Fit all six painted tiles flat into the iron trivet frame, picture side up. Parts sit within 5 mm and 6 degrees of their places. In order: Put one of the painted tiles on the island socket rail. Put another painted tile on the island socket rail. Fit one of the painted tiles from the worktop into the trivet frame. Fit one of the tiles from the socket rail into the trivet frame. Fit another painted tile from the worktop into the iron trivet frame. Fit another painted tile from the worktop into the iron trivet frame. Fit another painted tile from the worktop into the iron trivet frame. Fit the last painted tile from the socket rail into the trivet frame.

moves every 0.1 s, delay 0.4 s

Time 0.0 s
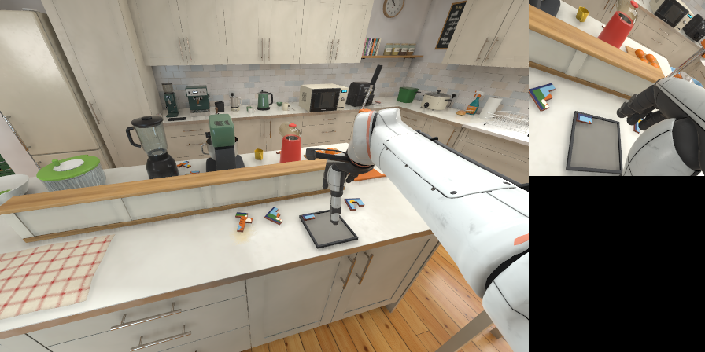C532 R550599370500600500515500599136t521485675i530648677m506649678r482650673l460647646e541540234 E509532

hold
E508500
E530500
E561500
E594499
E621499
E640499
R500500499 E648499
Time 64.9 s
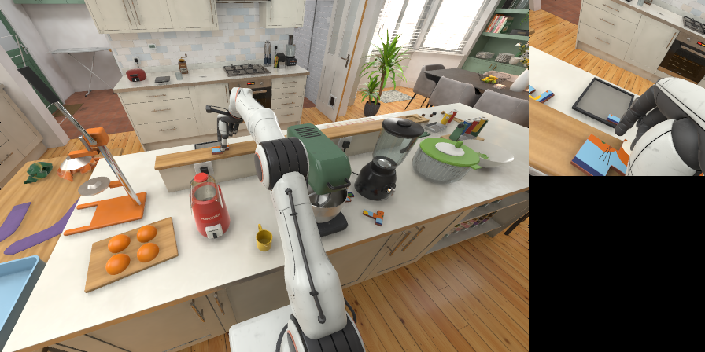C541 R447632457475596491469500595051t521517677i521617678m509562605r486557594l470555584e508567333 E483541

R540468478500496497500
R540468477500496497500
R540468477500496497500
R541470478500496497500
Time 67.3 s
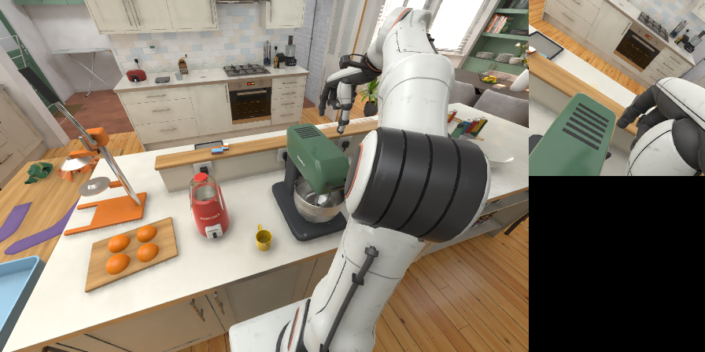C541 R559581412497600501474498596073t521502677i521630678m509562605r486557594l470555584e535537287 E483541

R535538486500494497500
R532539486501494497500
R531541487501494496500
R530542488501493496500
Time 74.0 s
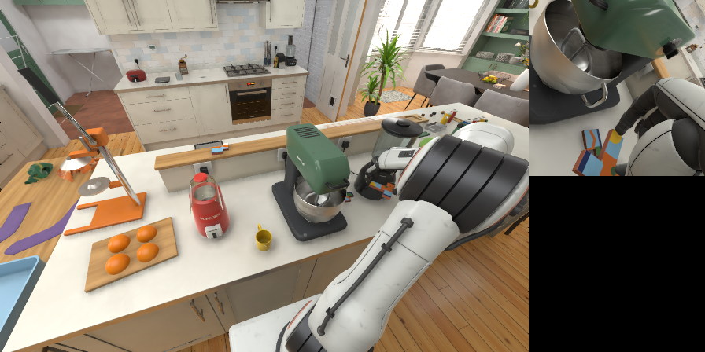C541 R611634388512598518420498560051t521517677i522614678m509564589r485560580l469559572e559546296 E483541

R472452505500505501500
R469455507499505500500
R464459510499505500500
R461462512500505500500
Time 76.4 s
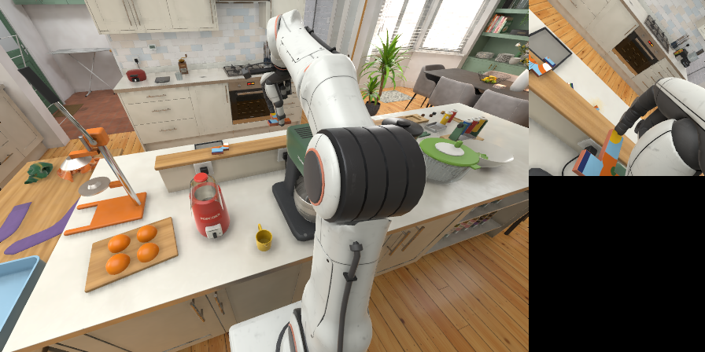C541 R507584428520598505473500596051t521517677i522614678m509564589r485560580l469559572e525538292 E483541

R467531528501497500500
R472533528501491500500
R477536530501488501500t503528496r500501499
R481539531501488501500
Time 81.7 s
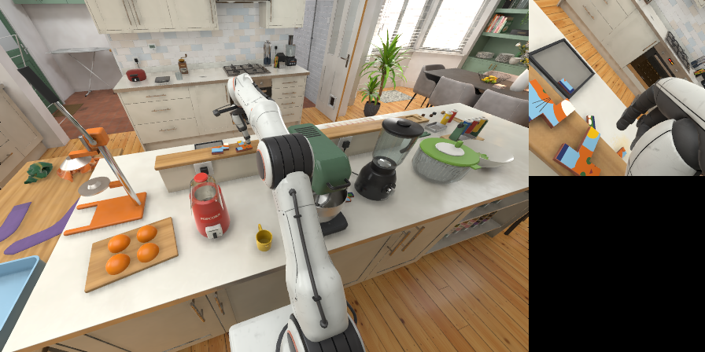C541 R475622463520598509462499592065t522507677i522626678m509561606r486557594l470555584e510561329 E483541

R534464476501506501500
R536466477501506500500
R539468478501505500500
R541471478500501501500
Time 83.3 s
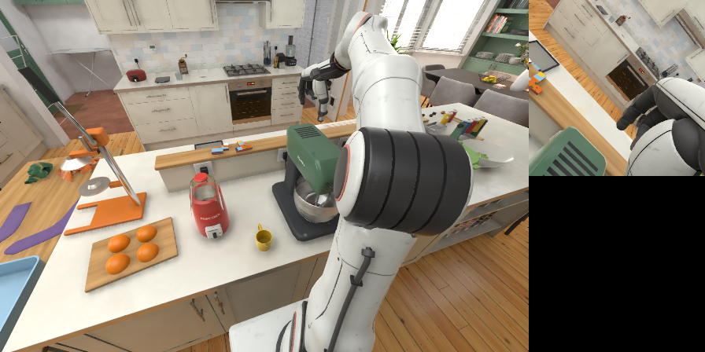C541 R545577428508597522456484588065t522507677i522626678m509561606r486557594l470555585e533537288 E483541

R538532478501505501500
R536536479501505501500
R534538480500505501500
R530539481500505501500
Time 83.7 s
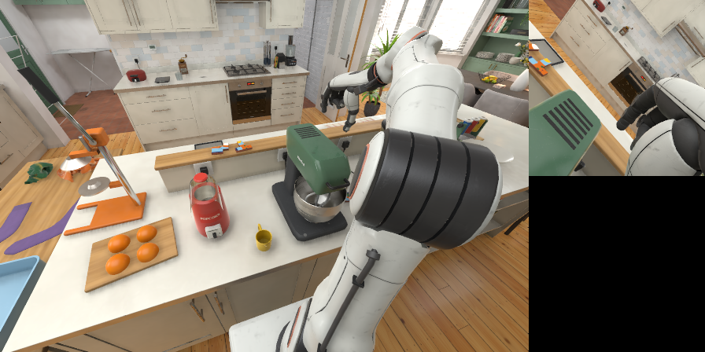C541 R565583419504597525452480585065t522507677i522626678m509561606r486557594l470555585e536537285 E483541

R528541483501505501500
R524540486501504501500
R521537488501503501500
R517533491
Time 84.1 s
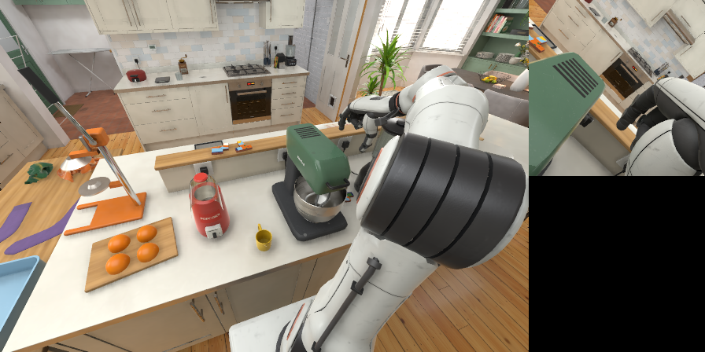C541 R581598410504596527459477588065t522507677i522626678m509561606r486557594l470555585e536537281 E483541

R514530492501500500500
R512528494
R511528495501499501500
R511528496501499501500
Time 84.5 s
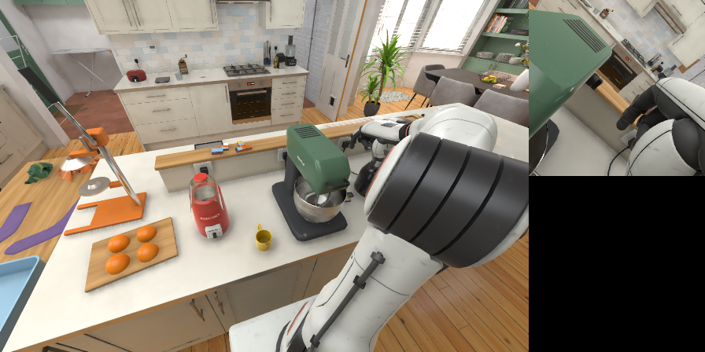C541 R592615404503596529464474590065t522507677i522626678m509561606r486557594l470555585e540537282 E483541

R510529496
R509529497501500501500
R508529497502499501500
R508530498
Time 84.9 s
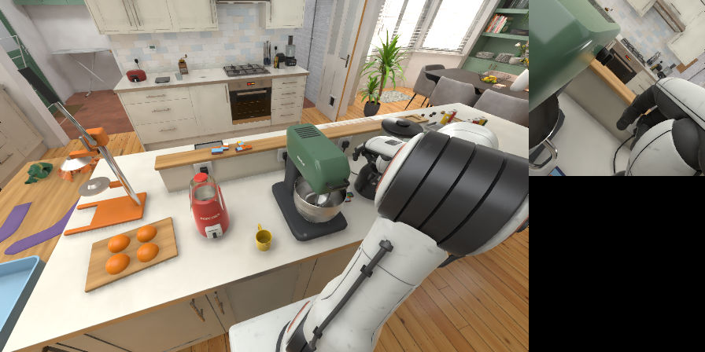C541 R598629401502595531464472589065t522507677i522626678m509561606r486557594l470555585e545539286 E483541

R507530499501499500500
R507529499501500501500
R507529498501500501500
R507529498501499501500
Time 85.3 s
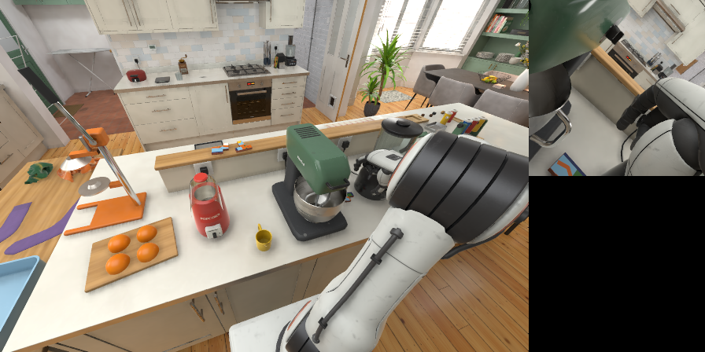C541 R602642400500595532464470588065t522507677i522626678m509561606r486557594l470555585e551541290 E483541

R507528499502499500500
R506526499
R505522498501500500500
R503513499
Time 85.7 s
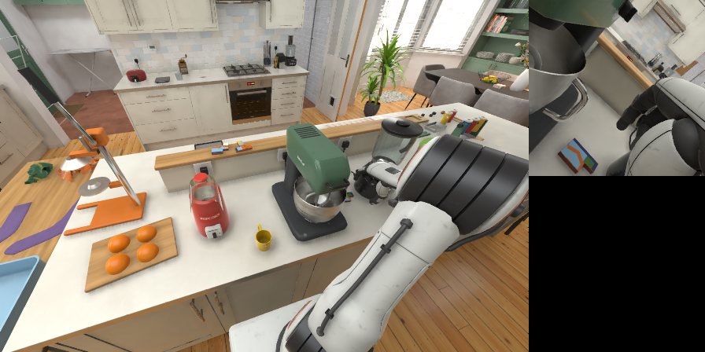C541 R605655400498594534463468587065t522507677i522626678m509561606r486557594l470555585e559546296 E483541

hold
R498498499500500500500
R498498499
hold
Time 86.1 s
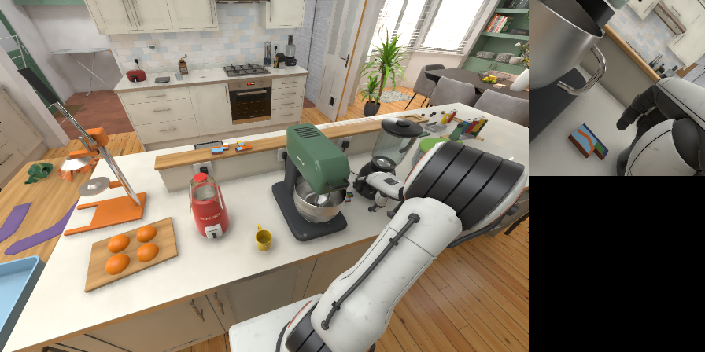C541 R608667400497593535462466586065t522507677i522626678m509561606r486557594l470555585e566551300 E483541

Rt523509501i501513498m499500508r500499502
Rt562545492i504536490m498515544r499500524l500499506
Rt577581469i511561474m496576572r494538568l495511541
Rt551604444i513561463m498638540r487611565l483559562
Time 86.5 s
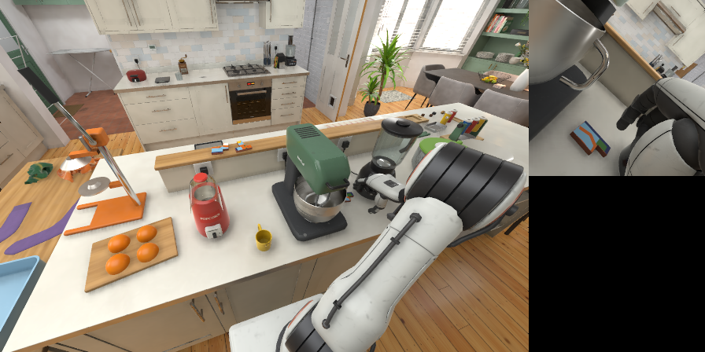C541 R608668400497593536462466586065t522507677i522626678m509561606r486557594l470555585e567551300 E483541

Rt497597438i511537473m499636490r491638520l468606535
Rt478560459i506515486r495606476l478600498
Rt476541471i502504496m501516488r502533483l491548485
Rt483523486i496487513m500488510r501504497l500513490
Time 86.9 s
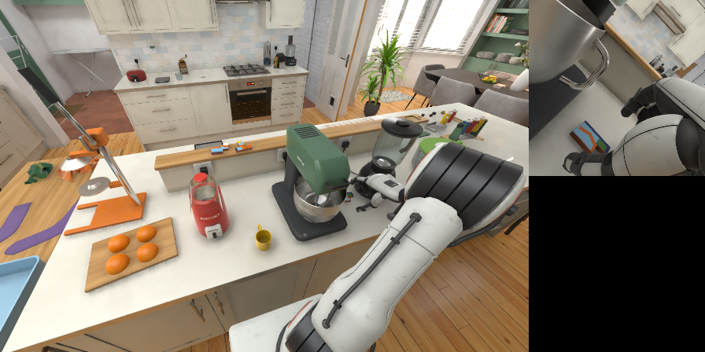C541 R608668400497593536463466586052t584548669i526664668m507580656r485559626l472555598e567551300 E483541

Rt474504500i487446537m499431530r501470517l501493505
Rt467476511i487399540m500373500r505402514l509450516
Rt450457505i494385520m503375452r509369466l521401492
Rt437448492i499427502m504426429r509401430l523406452
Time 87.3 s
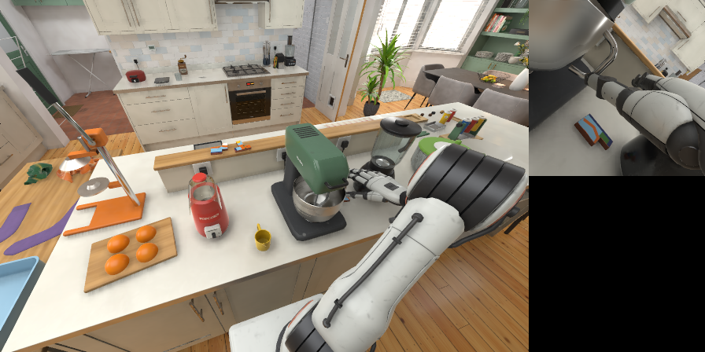C541 R609669398498593537457466584065t606621620i538702640m506713649r475699646l442664632e567552301 E483541

Rt465460488i501469495m503479452r505462440l507446444
Rt481481491r501495477l506488465
Rt490496494i500497499m500499496r500500492l505500491
R498500500t496499497r500501494l502501494
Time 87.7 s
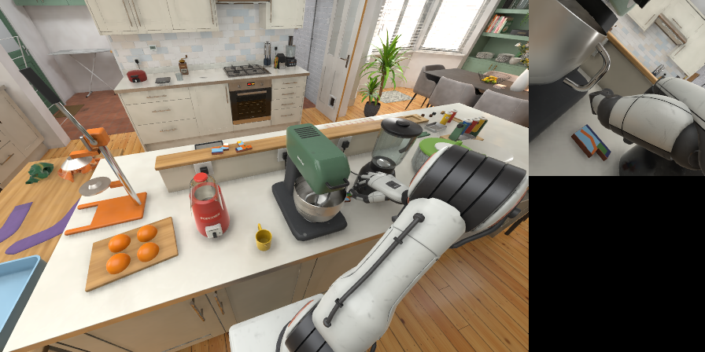C541 R608667400494592538459463584000t568605628i523605683m506583654r481594660l461607646e568552301 E483541

R494504507t498499498m500500499r500501495l502501495
R490509515t498499497i500499500l500501496
R485514523t498500497
R482516527t499501498
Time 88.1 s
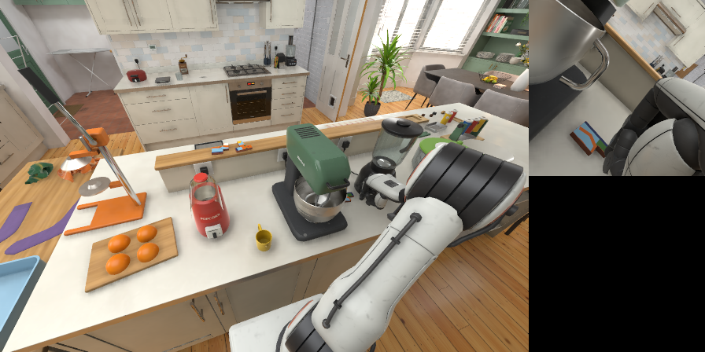C541 R608668400496593536462466586000t533564618i525571678m509562606r486556599l467554590e567551300 E483541

R484514524
R488512518
R492511512501501499500
R494511508
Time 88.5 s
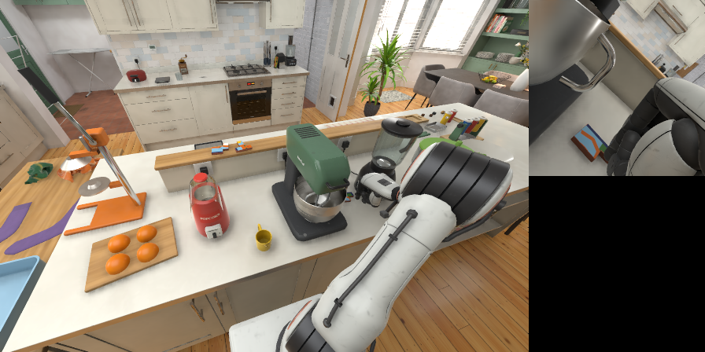C541 R604672406496594535462466586000t530562615i524568677m509562606r486557594l468555585e567553305 E483541

R497508504
R499506501
R500503499
hold
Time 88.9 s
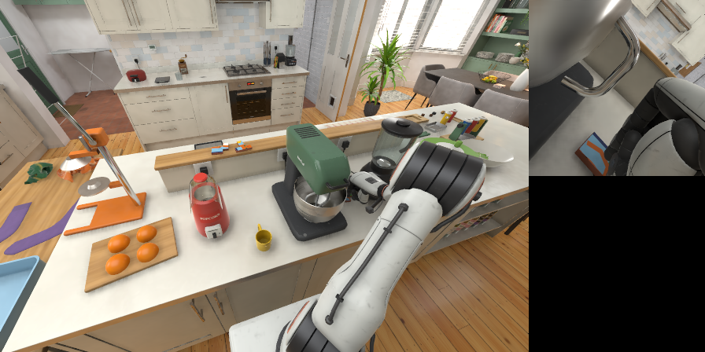C541 R599678414497594535463467587000t530563614i524568677m509562606r486557594l468555585e567557310 E483541

R499499499500500500500i500499500
hold
hold
Ri500501500
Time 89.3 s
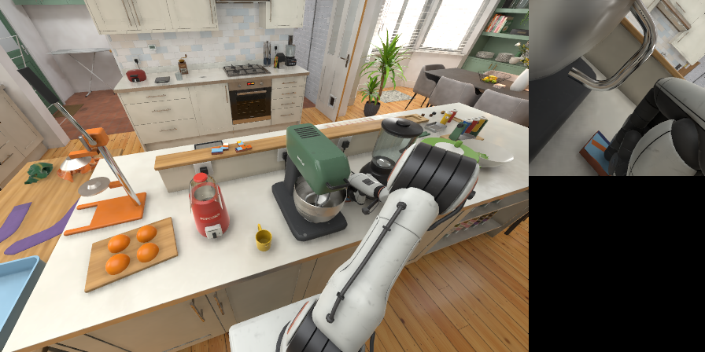C541 R598681416497594535463466586000t530563614i524568677m509562606r486557594l468555585e568558312 E483541

hold
R499499499
R498499499
hold
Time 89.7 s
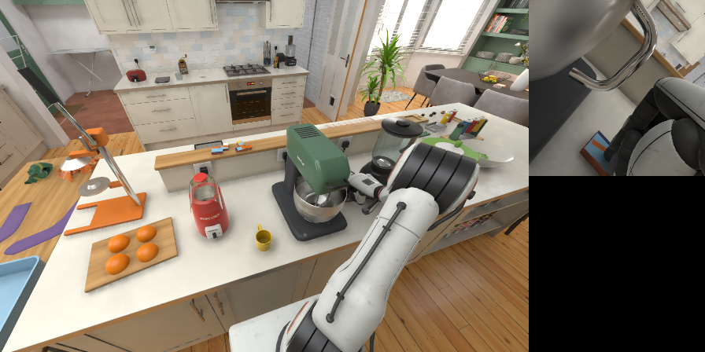C541 R598681416497594535463466587000t530563614i525566676m509562606r486557594l468555585e568558312 E483541

hold
hold
R499500499
R500502498
R503502492
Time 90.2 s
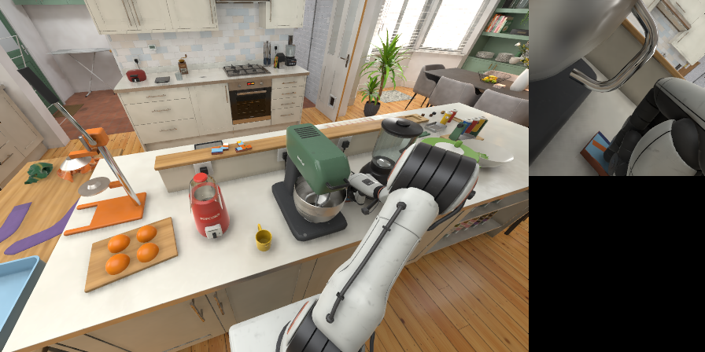C541 R598681416497594535463466587000t530562614i525565676m509562606r486557594l468555585e568558312 E483541

R507501485i499503501
R511501480i499503501
R512502478i499504501
R512502477i500502501
R512501477
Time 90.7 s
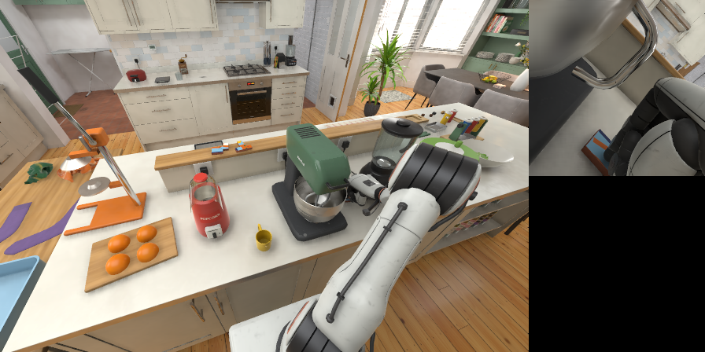C541 R599681414497593535463466586000t530562614i525566676m509562606r486557594l468555585e568558312 E483541

R512499478i500501500
R512499478
R512500478
R512500478i500499500
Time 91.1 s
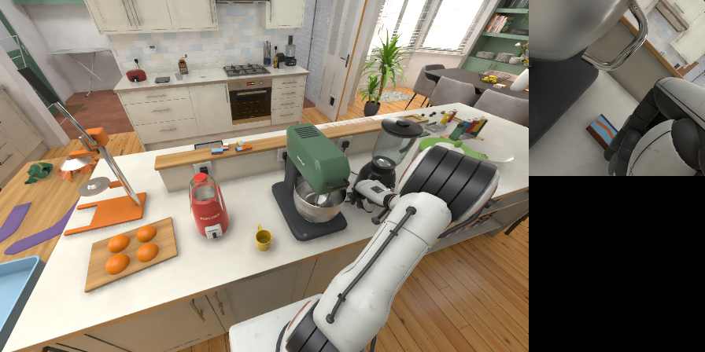C541 R604682405497593536463466586000t530563614i524568677m509562606r486557594l468555585e570557308 E483541

R512499478i500500501
R511499480
R509499482
R507499486
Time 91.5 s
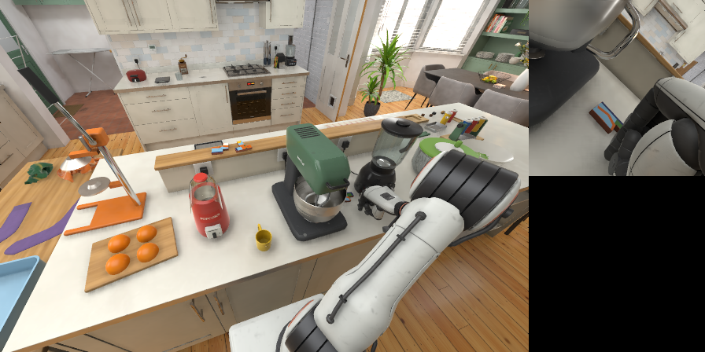C541 R610682396497593536463466586000t530563614i525568677m509562606r486557594l468555585e573557304 E483541

R503492493499500500500
R501486498498501500500
R499487502494504500500
R498493504490507501500
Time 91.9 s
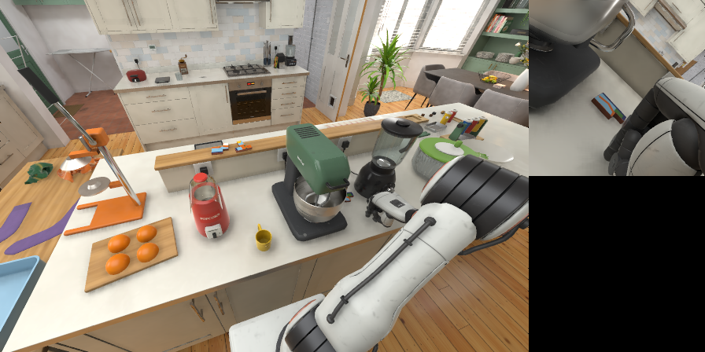C541 R615682387497593536463466586000t530563614i525567677m509562606r486557594l468555585e575556300 E483541

R498496505487509501500
R498495505486511500500
R498495505486511500500
R498495505487511500500
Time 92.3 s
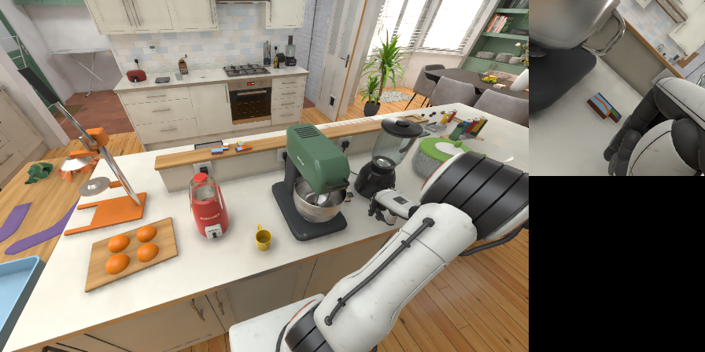C541 R616678387498595530467471590000t530563614i525567677m509562606r486557594l468555585e572554298 E483541

R498496504490508500500
R499496503493506500500
hold
R499498500499501499500
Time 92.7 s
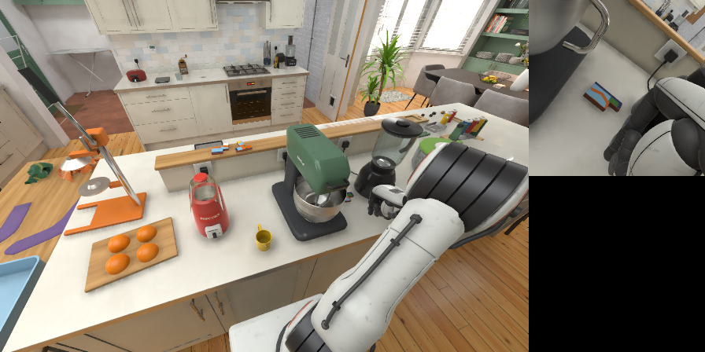C541 R616677388499600510482490598000t530563614i525567677m509562605r486557594l468555585e566550299 E483541

hold
hold
R499500499
hold
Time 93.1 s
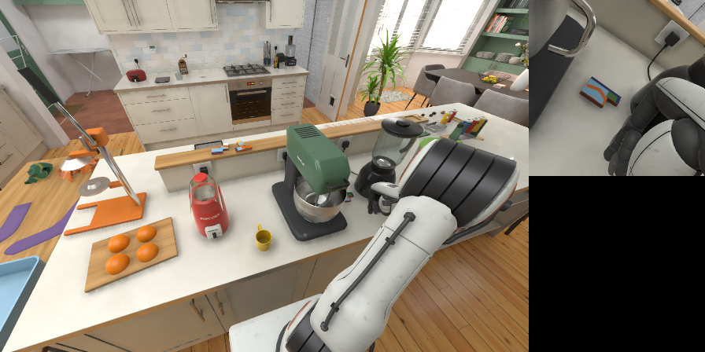C541 R616676388499600501489499599000t530563614i525567677m509562605r486557594l468555585e563549300 E483541

R499500499
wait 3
Ri501505502m499498502
Rm499502506
Ri501505502m499502506
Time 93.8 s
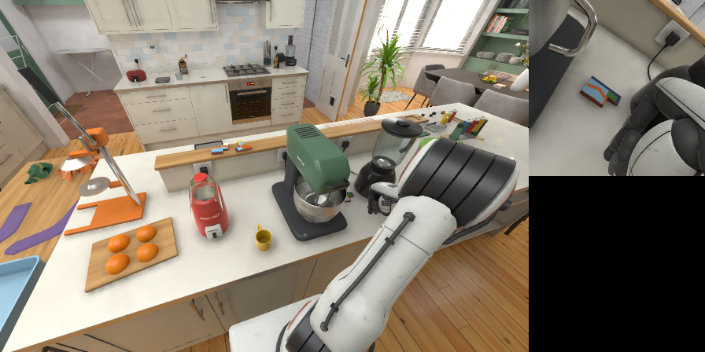C541 R616676388500600501489499599000t530563614i525567677m509562605r486557594l468555585e563549300 E483541

Ri501508502m499502506
Ri502507502m500502506
Ri502505501m500502506
Ri501505501m500503506
Ri500505501m500503506
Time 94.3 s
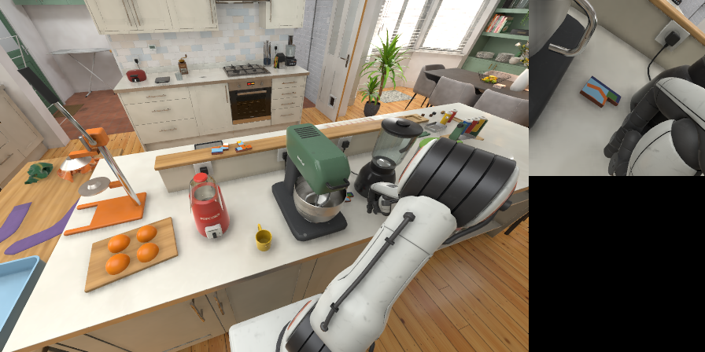C541 R616676388500600501489499599000t530563614i526573679m508563611r486557594l468555585e563549300 E483541

Ri500505501m500503506
Rm500503506
Ri500505501m500504506
Ri500505501m500504506
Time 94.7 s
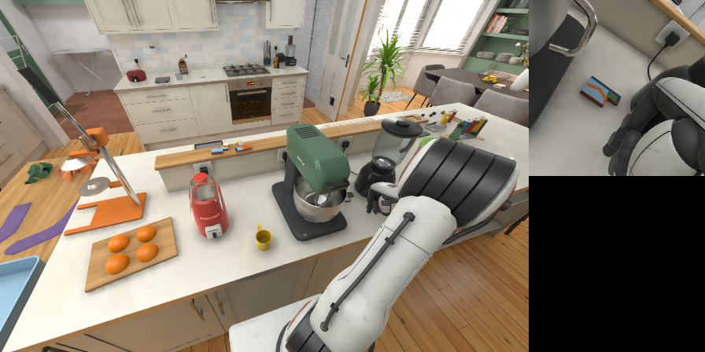C541 R616676388500600501489499599000t530563614i528573679m507566619r486557594l468555585e563549300 E483541

Rm500503505
Rt500500511i501516504m499504507
Rt497488541i502532505m499514523
Rt494455560i504560502m499538539l501500500
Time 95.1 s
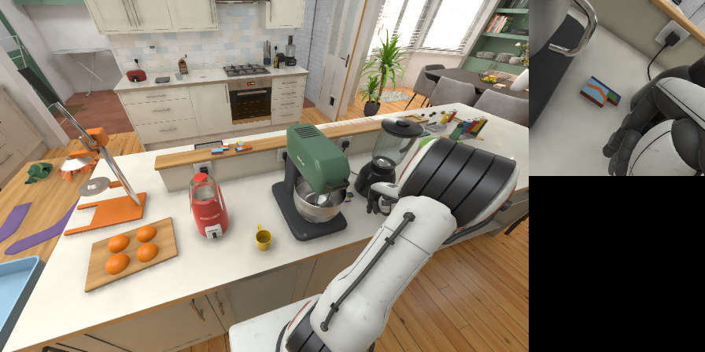C541 R616676388500600501489499599000t530563614i528572678m508570627r486557594l468555585e563549300 E483541

Rt493430548i505558497m500562539
Rt495439520i504541495m503552523l502500500
Rt498464499i502521494m503534505
Rt499486496i501510497m502517500
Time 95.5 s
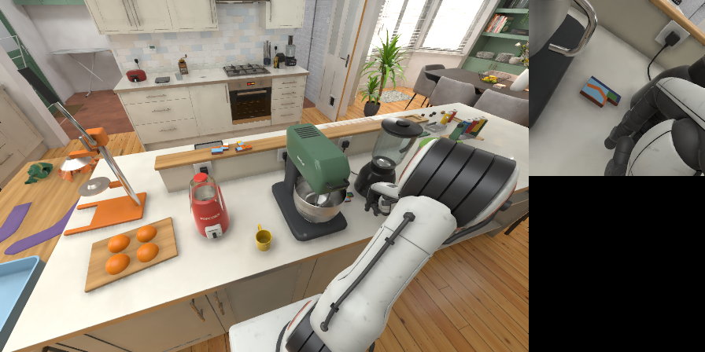C541 R616676388500600501489499599007t528558642i529592683m506580647r486557594l468555585e563549300 E483541

hold
hold
Rt500499500
hold
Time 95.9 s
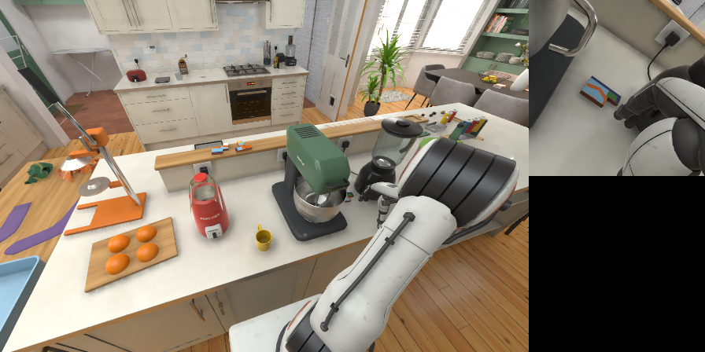C541 R616676388500600501489499599132t522489676i533643679m509642678r486557594l470555585e563549300 E483541

hold
hold
R496499502500497499500
R493499504500493497500
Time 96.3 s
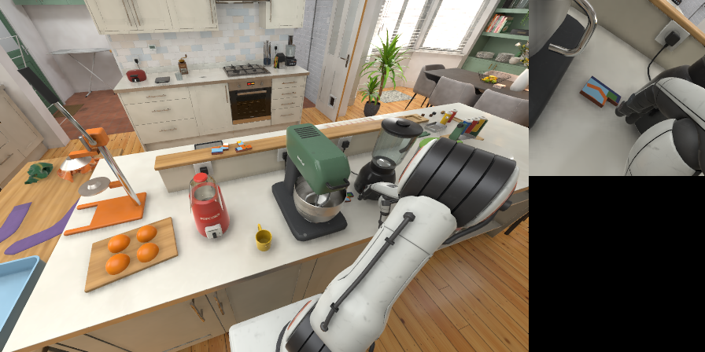C541 R616676388500600501489499599136t521484675i534649677m509649678r486557594l470555585e563549300 E483541

R489499507500489496500
R487499509501486495500
R487499511501485494500
R488499511500486494500
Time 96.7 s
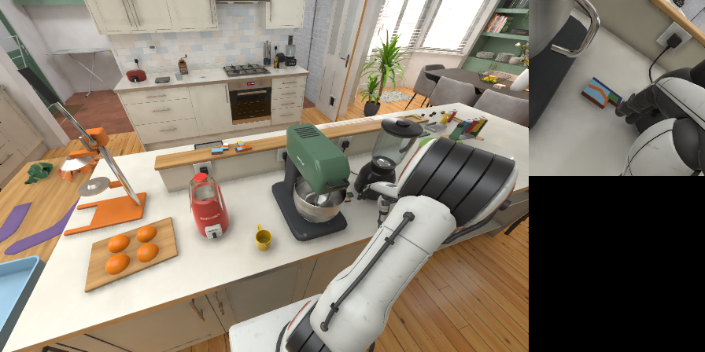C541 R615676389501600501486499599136t521484675i534649677m509649678r486557594l470555585e563549300 E483541

R487500516500489496500
R486501522501493497500
R487502527501497499500
R488502529501498499500
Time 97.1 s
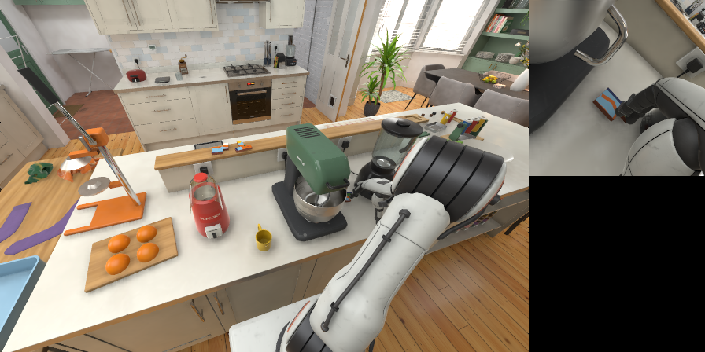C541 R610676393509600503466501594136t521484675i534649677m509649678r486557594l470555585e562550303 E483541

R490502526
R492502520501499500500
R496500511501499500500
hold
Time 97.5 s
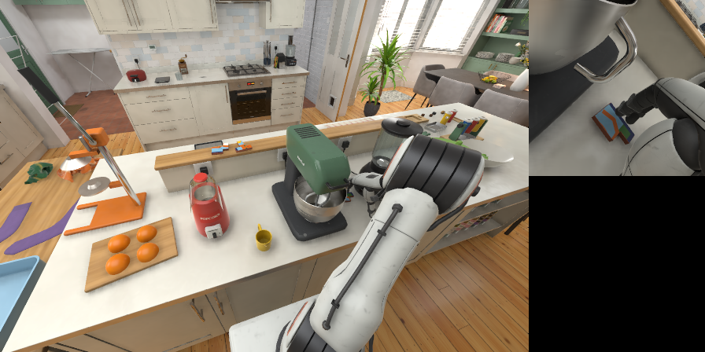C541 R605677404513599504457502590136t521484675i534649677m509649678r486557594l470555585e561552308 E483541

hold
R499499498
hold
hold
